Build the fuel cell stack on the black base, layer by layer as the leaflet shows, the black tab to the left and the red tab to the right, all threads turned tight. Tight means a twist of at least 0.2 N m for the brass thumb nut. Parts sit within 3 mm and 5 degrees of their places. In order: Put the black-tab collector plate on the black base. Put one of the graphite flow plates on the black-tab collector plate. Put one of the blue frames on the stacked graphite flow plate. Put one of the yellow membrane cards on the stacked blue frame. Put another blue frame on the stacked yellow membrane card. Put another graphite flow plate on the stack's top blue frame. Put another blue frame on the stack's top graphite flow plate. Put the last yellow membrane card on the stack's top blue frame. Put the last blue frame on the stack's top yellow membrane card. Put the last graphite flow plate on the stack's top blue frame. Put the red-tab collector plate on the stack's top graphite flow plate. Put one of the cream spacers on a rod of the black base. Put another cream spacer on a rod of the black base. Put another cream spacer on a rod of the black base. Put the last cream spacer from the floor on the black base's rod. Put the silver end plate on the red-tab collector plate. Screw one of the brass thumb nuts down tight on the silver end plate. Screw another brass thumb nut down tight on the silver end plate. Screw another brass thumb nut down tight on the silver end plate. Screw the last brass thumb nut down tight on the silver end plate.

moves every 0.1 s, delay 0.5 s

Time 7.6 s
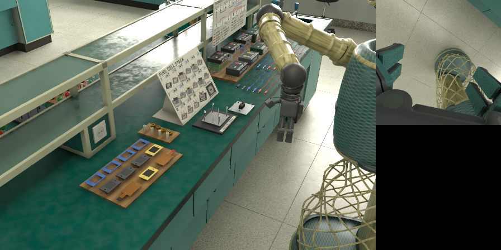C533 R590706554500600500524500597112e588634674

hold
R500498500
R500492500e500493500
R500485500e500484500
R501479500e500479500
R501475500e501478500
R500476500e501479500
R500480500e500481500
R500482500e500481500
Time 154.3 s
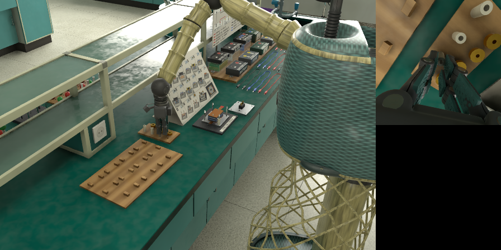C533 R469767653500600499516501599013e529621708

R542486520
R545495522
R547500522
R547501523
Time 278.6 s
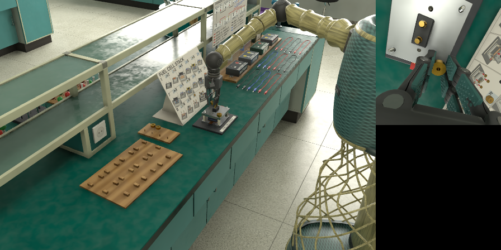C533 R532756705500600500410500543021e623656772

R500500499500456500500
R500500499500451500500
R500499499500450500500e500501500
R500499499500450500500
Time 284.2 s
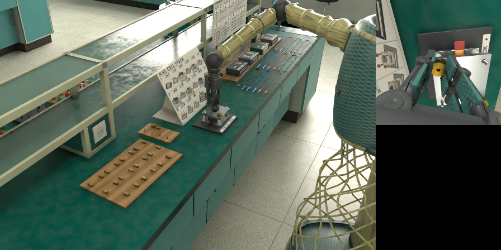C533 R532756705500600500555500416021e623655772

R500499499500550500500e500503500
R500498499500549500500
R500498500500549500500
R500498500500549500500e500501500
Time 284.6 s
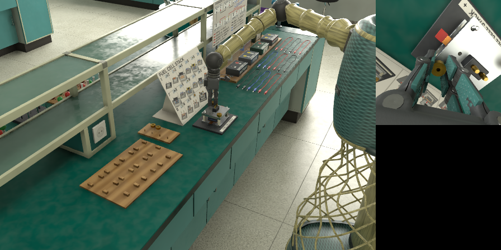C533 R532756705500600500482500402021e623655772

R500498499501549500500
R500498499501550500500
R500498500500550500500e500502500
R500498500500543500500
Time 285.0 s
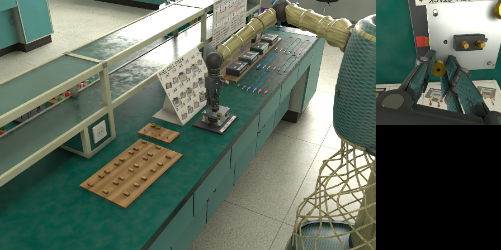C533 R532756705500600500419500441021e623655772

R500498500500524500500
R500498500500507500500
hold
hold
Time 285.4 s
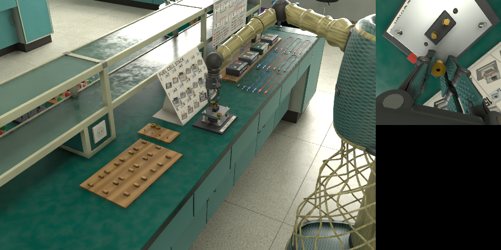C533 R532756705500600500401500514021e623655772

R500498499500500500510
R500498499500500500508
hold
R501500500
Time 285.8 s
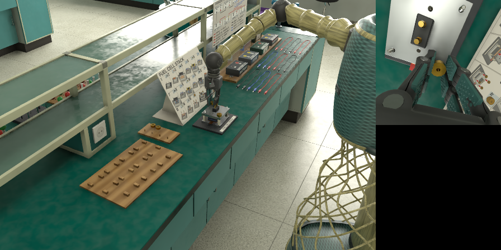C533 R532756705500600500410500543021e623656772

R501500500500493500500
R501500499500475500500
R500500499500458500500e500501500
R500500499500451500500
R500500500500451500500
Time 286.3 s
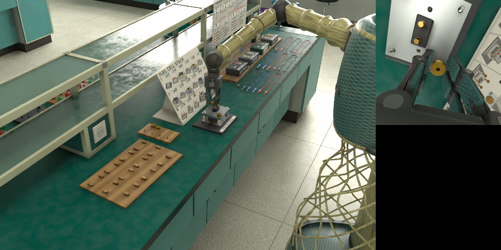C533 R532756705500600500410500544029e623656772

R500499499500451500500
R501499499500450500500e500501500
R500499499500451501500
R500500500500451501500
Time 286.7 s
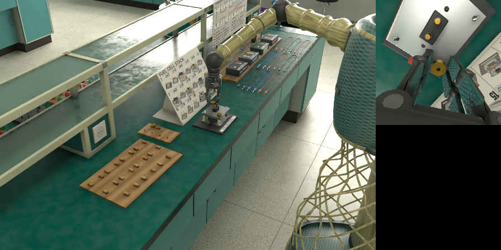C533 R532756705500600500400500509029e623656772

R500500500500451500500
R500499499500451500500e500501500
R500499499500451500500
R501499500500451500500
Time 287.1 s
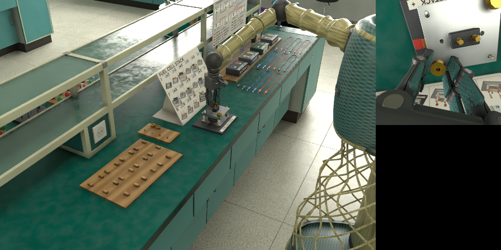C533 R532756705501600500422500438029e623655772

R500499499500450500500
R500499499500450500500e500501500
R500500499500451500500
R501500500500451500500
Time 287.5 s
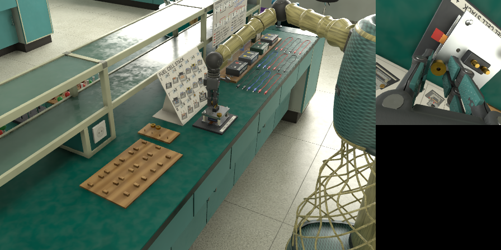C533 R532756705500600500486500401029e623655772

R500499500500451501500
R500500499500451500500e500500500
R500500499500451500500
R500500499500451500500
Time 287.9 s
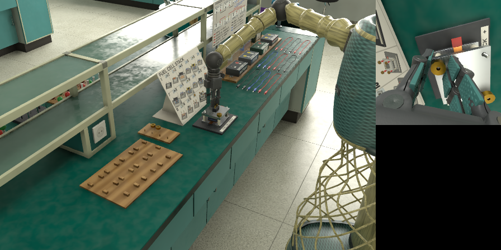C533 R532756705500600500559500419029e623654772

R501499500501451500500e500499500
R500499500501450500500
R500500499500450500500
R500500499500451500500e500501500
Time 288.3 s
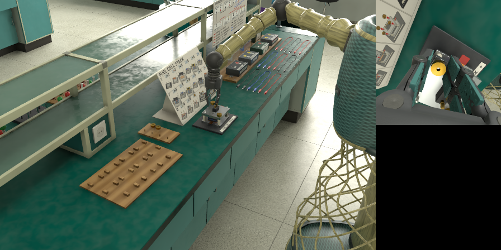C533 R532756705500600500598500481029e623654772

R500499499500451500500
R500499500500451500500
R500499500500451500500
R500499499500451500500e500500500
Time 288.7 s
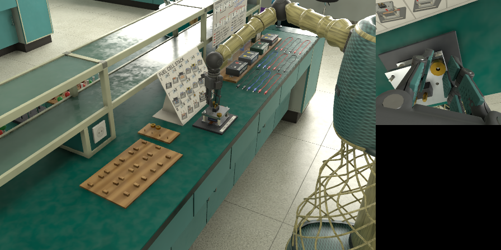C533 R532756706500600500584500554029e623654771

R500500499500464500500
R501500500500484500500
hold
R500499499501500500488
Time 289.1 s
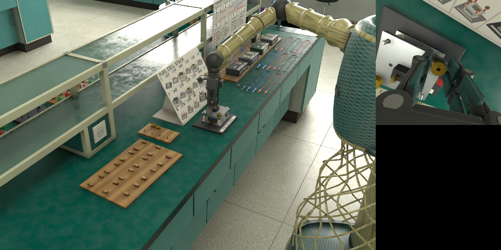C533 R532756706500600500523500597029e623653771

hold
hold
hold
hold
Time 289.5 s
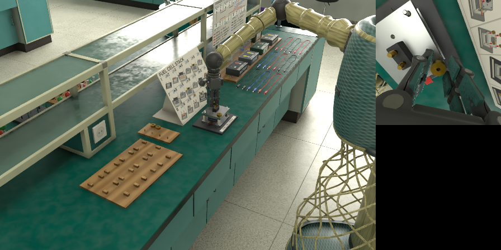C533 R532756706500600499472501596029e623653771

R500500499500513500495
R500500499500534500500
R500500499500546500500e501504501
R500500499500549500500
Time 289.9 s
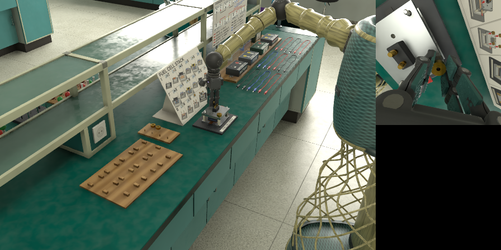C533 R532756705500600500472500596021e622653771

R500500499500550500500
R500500499500549500500
R500500499500549500500
R500500499500549500500e503503502
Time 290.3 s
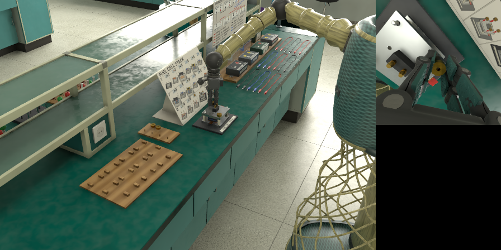C533 R532756705500600500505500600021e622653771

R500500499500550500500
R500500499500550500500
R500500499500549500500
R500500499500549500500e503502502
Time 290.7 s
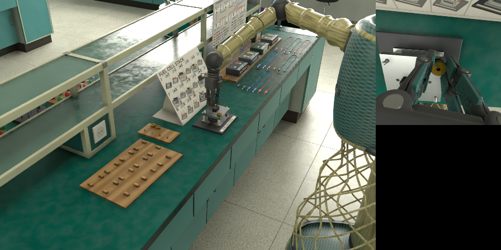C533 R532756705500600500572500569021e623653771

R500500499500550500500
R500500499500549500500
R500500499500549500500
R500499499500550500500e500503500
